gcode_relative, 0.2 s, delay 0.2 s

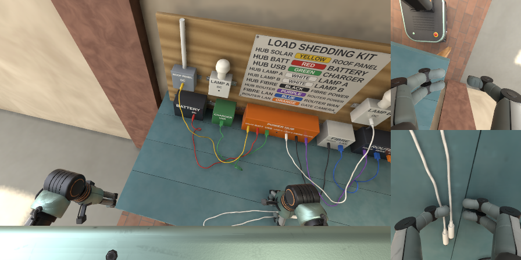R 250 -310 -1, 0 0 -100, 100 -3 0, 20, tips 0 -19 129, 12 19 130, -12 19 131. L 261 341 76, 0 0 -100, 0 100 0, 36, tips 0 27 129, 12 -26 130, -12 -26 130. Base. Head 0 58. Camera 119 2 817, 52 0 -85, 0 -100 0

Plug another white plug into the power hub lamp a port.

T1 G91 G1 X0.0 Y0.0 Z0.0 A0.0 B0.0 C0.0 S11.2
T1 M100 (thumb) 0.0 0.9 -1.0
T1 M100 (middle) 0.0 0.0 -1.0
T2 G91 G1 X0.0 Y0.0 Z0.0 A0.0 B0.0 C0.0 S36.5
